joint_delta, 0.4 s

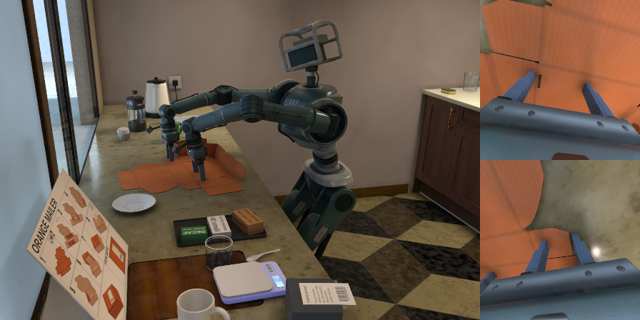R joints 93 18 -105 46 107 -80 17, 619 -166 15, -1 9 -100, 17 -98 -9, 45. L joints 107 10 -125 71 -55 71 -123, 516 64 16, -12 -2 -99, 17 -99 0, 90. Torso joints 374. Base. Camera 704 1746 692, -20 -92 -34, -98 21 0

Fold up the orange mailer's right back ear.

R496486503490500499504500 L480495496489499493490500 T499 B500500500
